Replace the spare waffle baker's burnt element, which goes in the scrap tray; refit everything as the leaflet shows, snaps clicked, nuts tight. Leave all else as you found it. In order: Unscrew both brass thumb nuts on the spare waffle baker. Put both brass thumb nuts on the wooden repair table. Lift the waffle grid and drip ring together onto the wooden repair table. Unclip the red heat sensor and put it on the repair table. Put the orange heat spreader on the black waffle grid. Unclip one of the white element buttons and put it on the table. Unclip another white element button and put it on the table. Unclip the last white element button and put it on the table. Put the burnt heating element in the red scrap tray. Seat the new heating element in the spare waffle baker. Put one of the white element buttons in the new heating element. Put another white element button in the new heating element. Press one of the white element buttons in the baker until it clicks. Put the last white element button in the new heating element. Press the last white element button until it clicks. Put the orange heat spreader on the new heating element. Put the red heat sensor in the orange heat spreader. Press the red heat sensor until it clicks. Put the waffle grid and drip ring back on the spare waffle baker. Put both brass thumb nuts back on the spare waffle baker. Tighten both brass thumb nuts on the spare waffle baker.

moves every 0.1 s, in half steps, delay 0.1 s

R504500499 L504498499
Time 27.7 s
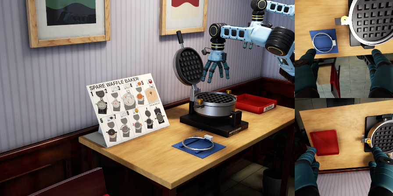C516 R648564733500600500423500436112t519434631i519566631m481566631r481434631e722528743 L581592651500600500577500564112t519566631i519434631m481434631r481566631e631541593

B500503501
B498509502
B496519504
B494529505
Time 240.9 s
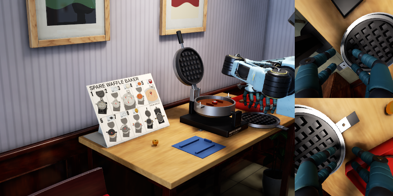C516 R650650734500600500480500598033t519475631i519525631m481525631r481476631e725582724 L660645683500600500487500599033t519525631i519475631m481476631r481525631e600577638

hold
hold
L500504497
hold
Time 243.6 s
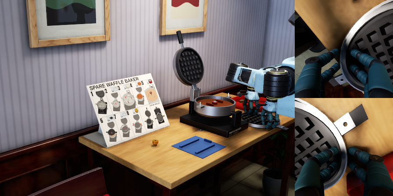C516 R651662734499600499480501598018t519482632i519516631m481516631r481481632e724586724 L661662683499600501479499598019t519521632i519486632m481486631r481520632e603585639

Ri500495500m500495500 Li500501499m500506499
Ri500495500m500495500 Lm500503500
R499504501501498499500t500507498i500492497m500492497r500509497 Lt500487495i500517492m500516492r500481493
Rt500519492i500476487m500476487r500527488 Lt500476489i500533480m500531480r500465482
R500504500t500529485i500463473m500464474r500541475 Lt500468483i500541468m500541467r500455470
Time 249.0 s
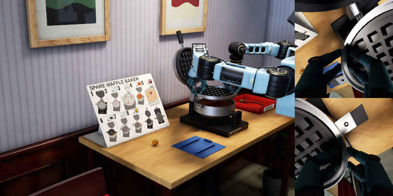C516 R615619696500600500598500522011t518484630i519511631m481511631r481483630e687569722 L564620685500600501598500522011t519518630i519491630m481491630r481517630e565572608

R503520503 L508520500i499540468
R503518500 L508520500
R501516499 L508518500
R501510499 L507512499
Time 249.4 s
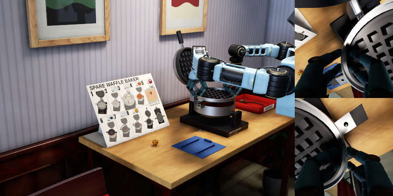C516 R615623697500600501597500522011t519483630i519511631m481511631r481483630e687571723 L564623685500600501597500523011t519518630i519491630m481491630r481518630e565573608

R501504499
hold
hold
hold
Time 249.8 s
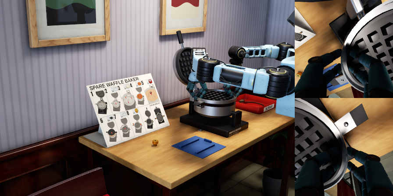C516 R615624697500600501597500522011t519483630i519511631m481511631r481483630e687571723 L564625685500600501597500523011t519518630i519491630m481491630r481517630e565574608

R501502499 L506504500
R501508499 L506510500
R501514499 L506514500
R500516500 L506516500
R501514499 L507516499
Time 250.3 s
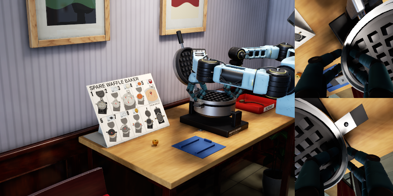C516 R615626697500600501597500522011t519483630i519511631m481511631r481483630e687572723 L564627685500600501597500523011t518518630i519491630m481491630r481517630e565575608

R501512499 L507514499
hold
Rt500528486m499460467r499541473 Li499540467m499539468r499459473
R500500500500498500500
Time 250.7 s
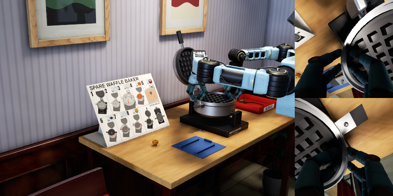C516 R615628697500600501598500522011t519483630i519511631m481511631r481483630e687573723 L564628685500600501597500523011t518518630i519491630m481491630r481517630e565575608

hold
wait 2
R500502500t500521491i499467477m499467478r499533482 L506506500t500479491i500533477m499532478r499467482
Rt500508497i500487494m500487494r500512495 L506506500503498500500t500492498i500512495m500512495r500488496
Rt500499500i500501500m500501500r500499500 L506506500503500500500t500501500i500499500m500499500r500501500
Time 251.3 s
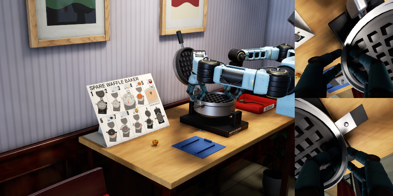C516 R615628697500600500597500522012t519483630i519511631m481511631r481483630e687573723 L564628685500600501597500523011t518518630i519491630m481491630r481517630e565575608

R500502500501500499500t500497500i500503500m500503500r500497500 Lt500502500i500498500m500498500r500502500
Rt500497500r500497500 Lr500502500
R503500500 L504504499500500500500
R503482500 L504486499
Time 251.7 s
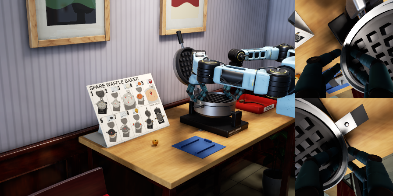C516 R615628697500600501598500522018t519481630i519515631m481515631r481481630e687573723 L564628685500600502597499522017t518520630i519487631m481487631r481518629e565576608

R503464503 L501468496500496500500t500501500r500502501
R504448521 L486454480500480500500t500499500r500502501
R507444544t500502500r500502500 L469454457500460500500t500497500i500502499m500502499r500499500
R509456578t500501500i500505500m500504500e524482504 L445476430500438500500t500497500i500496500m500496500r500498500
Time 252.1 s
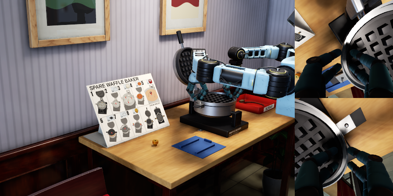C516 R615623698500600501597500522019t519480630i519515631m481515631r481480630e688571723 L563624684500600502596499527016t518520630i519488631m481488631r481520630e564573606

R510476608r500501501 L429498410500422500500t500499500i500493500m500492500r500499500
R510496627t500499501m500504500 L416520398497412500500t500501501
R512510637r500499501 L412532393497410500500t500502501i500495501r500501501
R513518639501498501500 L410540392499408499500
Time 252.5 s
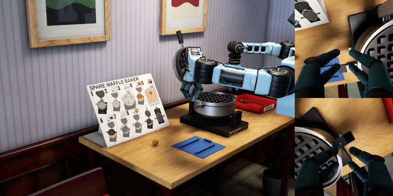C516 R616619714500600500597500522023t519481631i519519631m481519631r481481631e692570724 L553623671499600502578499562020t518519630i519482630m481482631r481519630e558574592

R514526640m500501500 L410544392499408499500
R514536637 L412546393499408499500i500499500
R513548633501500501500 L413548392497408500500
R512566623 L413548395497408500500
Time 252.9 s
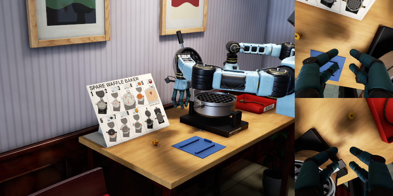C516 R618623735500600500597500523024t519480631i519520631m481520631r481480631e694573725 L539630655500600501540499592023t518520631i519481631m481480631r481520631e556577578

R512582612 L413548395497408500500
R509600592 L413550395499408499500
R508608571503500500500 L413550395500408500500e503510443
R505602545 L416554398500410500500
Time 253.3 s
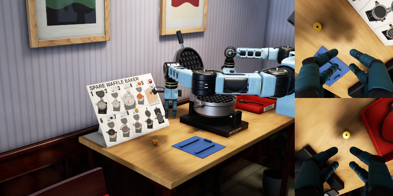C516 R619636752500600499597500523024t519480631i519520631m481520631r481480631e690579724 L525638639500600500492500600023t518520631i519480631m481480631r481520631e556580567

R505584525 L420554402500414500500
R504556510 L436552417499426501500
L452546437499442501500
L472530463499464501500
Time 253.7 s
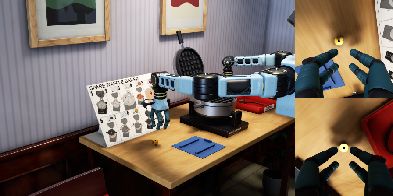C516 R619648757500600500597500523024t519480631i519520631m481520631r481480631e688584723 L513646625501600500450500586023t518520631i519480631m481480631r481520631e557582562

hold
hold
hold
hold
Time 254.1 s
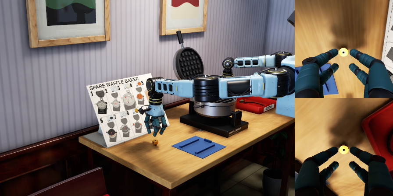C516 R619649757500600500597500523024t519480631i519520631m481520631r481480631e688584723 L510649622500600500440500580023t518520631i519480631m481480631r481520631e557583561

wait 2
L504498501
R506500500
L506498503
L504498501
hold
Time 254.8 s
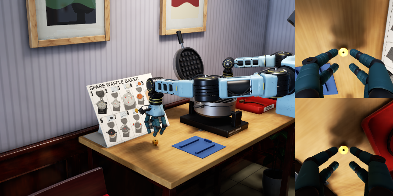C516 R620649757500600500597500523024t519480631i519520631m481520631r481480631e688584724 L510649622500600500440500580023t518520631i519480631m481480631r481520631e557583562

R501498499
hold
hold
R500516497t500502499i500497499m500498499r500503499 L503516497t500499500i500502500m500501500r500498500
R500536494t500506498i500491497m500491497r500509497 L504534496501498501500t500495499i500508498m500508498r500491498
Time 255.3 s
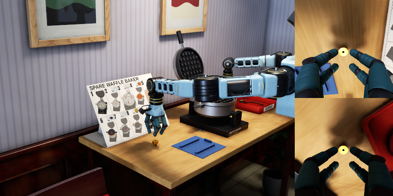C516 R619649757500600500597500523023t519480631i519520631m481520631r481480631e688584723 L511650622500600500440500580023t518520631i519480631m481480631r481520631e557583562

R500550494t500503499i500496499m500497499r500504499 L504548496t500498499i500503499m500502499r500497499
R500554497t500506498i500491497m500491497r500509497 L503552497t500494498i500510497m500509497r500490497
R500548497t500499501i500502501m500501501r500498501 L504546499t500499500i500501500m500501500r500498500
R501540499t500502500i500496499m500497500r500504499 L503538500t500495499i500508498m500508498r500492498
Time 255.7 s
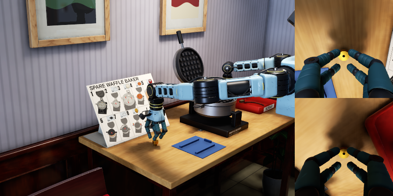C516 R619657757500600500597500523011t519486629i519512629m481513629r481488629e687587723 L511657622500600500439500579011t518515630i519488629m481487629r481512629e557585562

R503528497t500497502i500504502m500504502r500496502 L504526499t500503502i500496502m500496502r500504502
Rt500499501 Lt500502501m500496502r500505502
Ri500504502 Li500494502
hold
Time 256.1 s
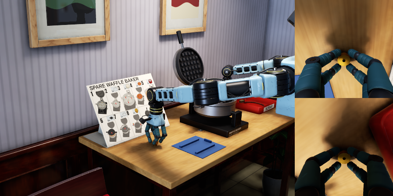C516 R619661756500600500597500523016t519484631i519516631m481516630r481485631e686589722 L511661622500600500439499579015t518516631i519485631m481484631r481515631e557586563

hold
Rt500505500i500495500m500496500r500504500 Lt500496500i500505500m500504500r500495500
Li500505500
Rt500505500r500505500 Lt500496500m500505500r500494500
R503498500499500501500t500505500i500495500m500496500r500505500 Lt500496500i500505500m500504500r500494500
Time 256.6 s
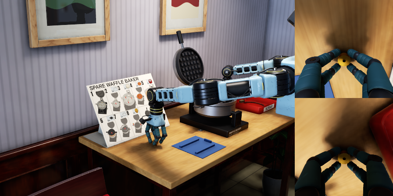C516 R619661756500600500597500523009t519488631i519513631m481514631r481487631e686589722 L511661622500600500439499579010t518513631i519487631m481487631r481512631e557586562

Rt500505500i500495500m500496500r500504500 Lt500496500i500505500m500504500r500494500
Rt500505500i500495500r500505500 Lt500496500i500505500m500505500r500494500
Rt500501500i500500499m500496501r500505500 Lt500495500i500499500
Rt500499500i500501500m500496501r500505500 Lt500501500m500505500
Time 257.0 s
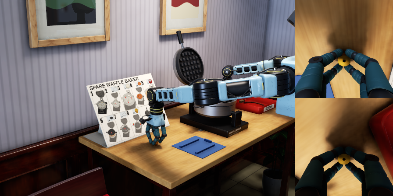C516 R619661757500600500597501523000t519493631i519509632m481510631r481491631e686589722 L511661622500600500439499579003t518510631i519490632m481491631r481507632e557586562

Rt500503499i500495498m500497499r500504499 Lt500498499i500505498m500503499r500495498
Rt500508497i500487495m500491495r500509495 Lt500494497i500515494m500510495r500488494
Rt500511495i500483493m500488493r500513493 Lt500491496i500518492m500513493r500485492
R503494497500496500500 L501494501500498500500i500513494r500485492
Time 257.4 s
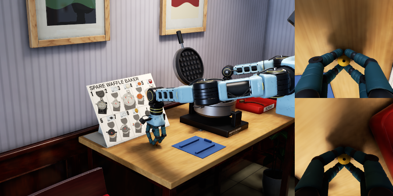C516 R619661757500600499597501523000t519494631i519507631m481507630r481494631e686589722 L511661622500600500439499579000t518507630i519494630m481493631r481505631e557586562

R501474493500478500500 L510476507500490500500i500512495
R502448487500454500500m500490495 L521454516500476500500
R499426473501422501500 L544434533500454500500
R496414459501398501500 L565422551500432500500
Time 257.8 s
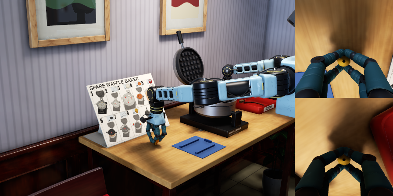C516 R619657756500600500593500536000t519497629i519503629m481505629r481497629e688587723 L512657623500600500434500575000t519507630i519495630m481493630r481505631e557585562

R495412446500380500500t499508496i500488493m500489494r500512493 L582416566500418500500t500492496i500513493m500514493r500484492
R493414439500372500500t499509496i500486492m500487493r500513492e511460506 L593416574499410499500t500490496i500515492m500516492r500482491
R492416435500368500500i500485492m500486493r500514492e508460503 L598418577499406499500t500489495i500517491m500517491r500481489e497480525
R491418431500368500500 L601418580500404497500r500481489e493472544
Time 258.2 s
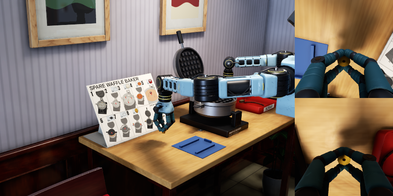C516 R618644748499600500556500583000t519497629i519503629m481505629r481498629e691580724 L524645633499600500409499542000t519507630i519495630m481493630r481505631e556581564

R491420428500368500500t499509495 L601420580500404497500e497470551
R492420426499368499500t499510495i500484491 L603420581500404497500r500481489
R491422425499368499500 L603422581499404499500
R491422425500368500500m500487493 L601422583500404500500
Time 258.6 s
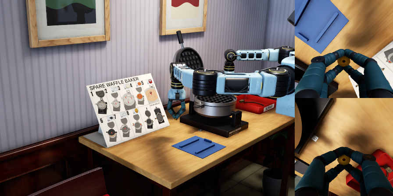C516 R616632737499600500490500599000t519497630i519503630m481504629r481498629e692575725 L539633645500600500400500493000t519506630i519495630m481493630r481504631e556577571

R491424422500368500500 L603424581500404500500
R489426421500368500500 L603426581501404499500
R488432416501368499500 L601430580501406499500
R488440416501370499500 L597440576501412499500
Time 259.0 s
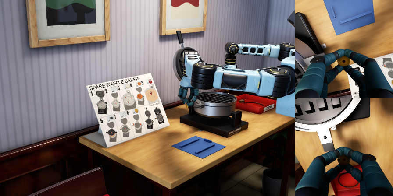C516 R614620726499600500428499570000t519497630i519503630m481504629r481498629e691571724 L554622658499600500416499445000t519506630i519495630m481493630r481504631e557572583

R491470428499388499500 L579464563501428499500
R493500448499414499500 L558490544501448499500
R496516467499446499500 L534502526501470499500
L517506511
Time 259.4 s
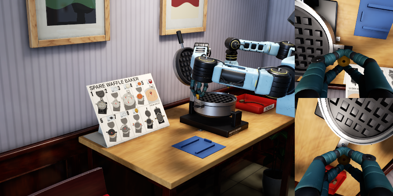C516 R613616716500600500402500519000t519497630i519503630m481504629r481498629e688571723 L566616668500600500442500418000t519506630i519495630m481493630r481504631e559570592

hold
hold
hold
hold
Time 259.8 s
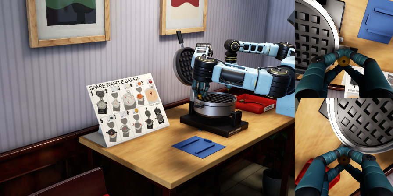C516 R612618714500600500401500511000t519497630i519503630m481504629r481498629e688571723 L567617669500600500445500416000t519506630i519495630m481493630r481504631e559570593

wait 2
L501498496
hold
L501500496
hold
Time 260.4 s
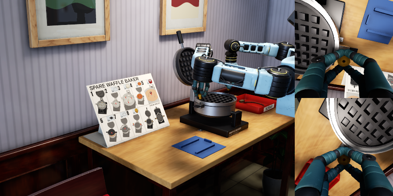C516 R612618714500600500401500512000t519497630i519503630m481504629r481498629e688571723 L567617669500600500445500416000t519506630i519495630m481493630r481504631e559570593

hold
R503510497 L501508499
R503520494 L503518497
R503528494 L503524497
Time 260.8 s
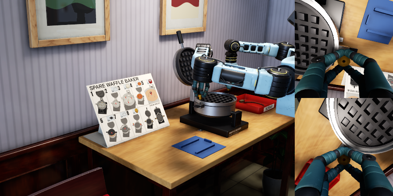C516 R612619714500600500401500512000t519497630i519503630m481504629r481498629e688572723 L567618669500600500445500416000t519506630i519495630m481493630r481504631e559571592

R501526496 L503526497
R503524497 L501522499
R503520497 L501520499
R501516499 L503514497
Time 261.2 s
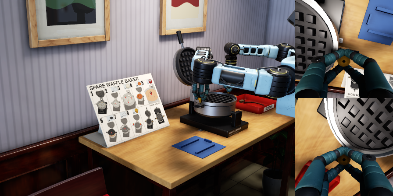C516 R612623714500600500401500512000t519497630i519503630m481504629r481498629e688573723 L567622668500600500445500416000t519506630i519495630m481493630r481504631e559572592

R501508499
hold
Rr500514492 Lm500516492r500484491
L503498497m500516491
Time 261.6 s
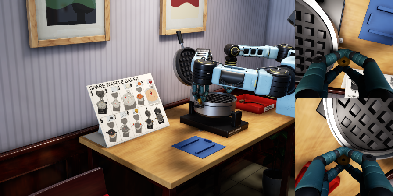C516 R612624714500600500401500512000t519497630i519503630m481503629r481498629e689574724 L567623669500600500445500416000t519504629i519498629m481495630r481501630e558573592

hold
R501500499501502501500 L503498497500502500500t499491496
R501500499501516501500 L503498497500514500500
R501500499500534500500 L503498497500532500500
R501500499500558500500 L503498497500558500500
R501500499500582500500e499492499 L503498497500584500500i500515491
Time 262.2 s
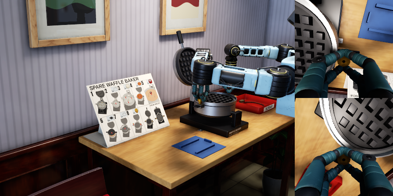C516 R612624714500600499403500525000t519496630i519503630m481504629r481498629e689574724 L567623669500600500435500424000t519504629i519497630m481496630r481501630e558573592

R501500499500608500500 L503498497500610500500e501498504
R501500499500630500500 L503498497500632500500
R501500499500646500500 L503498497500644500500r500483490
R501500499500652500500 L503498497501652501500
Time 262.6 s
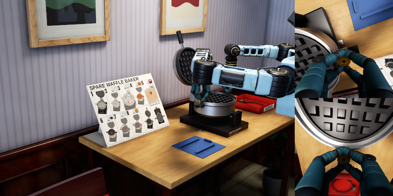C516 R612624714500600500435500576000t519496630i519503629m481504629r481498629e689573723 L567623669500600500403500476000t519504629i519497629m481496629r481502630e559573592

R501500499500654500500 L501498496501654501500
R501500499500654500500 L501498496501654501500r500483490
R501500499499654499500 L501498496500654500500
R501500499499654499500e492492497 L501498496500654500500
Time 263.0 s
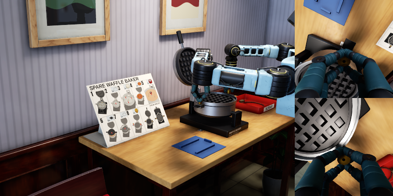C516 R613624714499600500511500599000t519496630i519503629m481504629r481498629e689572723 L567623669500600500416500554000t519504630i519498629m481496629r481502630e558574592

R500500497499654499500 L500498497500654500500
R501500499501656499500 L501498499501654501500
R501500499501656499500 L501498499501656501500e501496504
R501500499500656500500 L501498499501656501500
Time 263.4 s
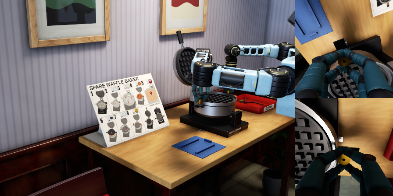C516 R612624714500600500580500560000t519496630i519503629m481504629r481499629e689571723 L567623668500600500481500598000t519504630i519498629m481496629r481502631e558575592

R501500499500654500500 L501498499501654501500
R501500499499654499500 L501498499500654500500
R501500499499654499500e494490497 L503498497500654500500
R501500499499654499500 L503498497500654500500
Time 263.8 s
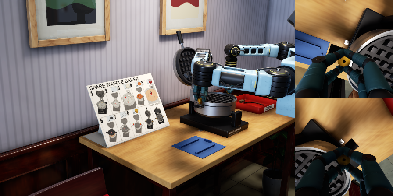C516 R612624714500600500598500482000t519496630i519503629m481505629r481499628e689570723 L567623668500600500559500581000t519504629i519498629m481496629r481502630e558575593

R501500499500654500500 L503498497501654501500
R501500499500654500500 L503498497501654501500m500516492
R501500499500654500500m500485492 L503498497500654500500
R501500499499656501500 L503498497500654500500
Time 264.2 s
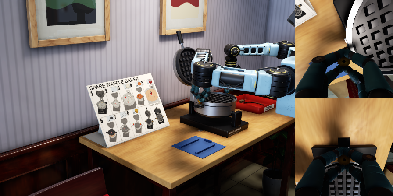C516 R612624714500600500555500416000t519496630i519503629m481505629r481499628e689569723 L567623669500600500599500513000t519503629i519497629m481496630r481502630e558575592

R501500499499656501500 L503498497500654500500m500516491
R501500499499656501500e497488497 L503498497500654500500t499492496
R501500499500654500500 L503498497500654500500
R501500499500654500500 L501498499500654500500i500516491
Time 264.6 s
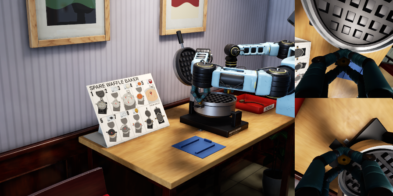C516 R612624714500600500476500403000t519496630i519503629m481505629r481499628e689567723 L567623668500600500578500437000t519503629i519497629m481496630r481501630e558576593

R501500499500654500500 L501498499500654500500
R501500499499646501500 L501498499500648500500t499492496
R501500499499610501500 L503498497500610500500r500483490
Lr500483490
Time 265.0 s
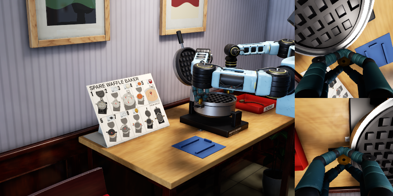C516 R612624714500600500416500446000t519496630i519503629m481504629r481499629e689566722 L567623669500600500512500401000t519503629i519497630m481496630r481501630e558577593

L503498497500528500500
Lm500517491
Lr500484490
Lr500483490
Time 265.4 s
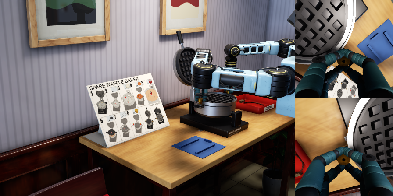C516 R612624714500600500410500457000t519496630i519503629m481504629r481498629e689566722 L567623669500600500499500400000t519503629i519497630m481496630r481501630e558577593

Rm500486493r500513493 Li500516491m500516491
R501498499t499506497i500491495m500492496r500507496 Lt499497498i500509495m500510494r500490494
Rt499495500i500504500m500504500r500494501 L503496497500498500500t499506501i500496500m500497499r500504499
R501496499500498500500t499488500i500513501m500512501r500486502 L503496497500496500500t499513502i500487501m500488501r500515501
R501496499500496500500t499486501i500516502m500514502r500484502 Lt499514502i500485502m500486502r500517502
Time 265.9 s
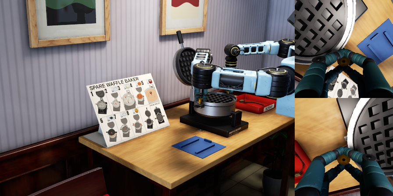C516 R612624714500600500410500457000t519495630i519503629m481505629r481497629e689566722 L567623668500600500500500400000t519505629i519496629m481495630r481502630e558577593

R501494499500494500500t499487501i500516502m500513502r500484502 L501494499500492500500t500512502i500485502m500486502r500517502
R501496499500484500500t500495501i500509501m500506501r500491501 L501496499500484500500t500504500i500491501m500493501r500510500e501492504
R500496500500446500500t500499500i500502500m500501500r500498500 L500498500500446500500i500498500m500498500r500502500
R500498500501404501500t500502500i500499500m500499500r500501500 L501500499500404500500m500501500
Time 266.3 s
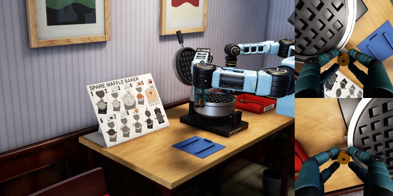C516 R612623714500600499412500453022t518481631i519519631m481518631r481481631e689566722 L567623668500600500505500400021t519518631i519481631m481481631r481519631e558576593

R501498499501370501500i500498500 L501500499500370500500r500498500
R501498499503352500500 L501498499500352500500
R503498497503346500500 L501498499500346500500i500501500r500499500
R501500499501344499500e497508500 L501498499501344501500
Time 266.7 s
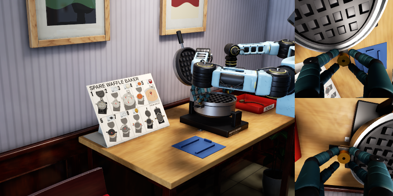C516 R612623714500600500459500409018t518483631i519517631m481517631r481482631e689568723 L567623668500600500564499423019t519517631i519482631m481482631r481518631e558576593

R501500499500344500500 L501498499501344501500
R501498499500344500500 L501498499501344501500
R501498499500344500500 L501498499500342500500e501490501
R503500497501344501500 L501500499500342500500
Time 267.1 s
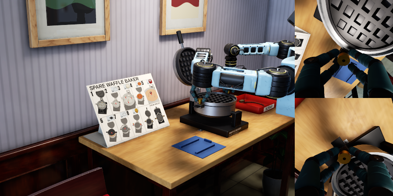C516 R612623714500600500539500408018t518483631i519517631m481517631r481483631e689569723 L567623669500600500600500495018t519517631i519483631m481482631r481517631e558575593

R503500497501344501500e497504500 L501500499500342500500
R501500499501344501500 L503500497500344500500
R501498499501344501500 L503498497500344500500
R501498499501344501500 L503498497500344500500
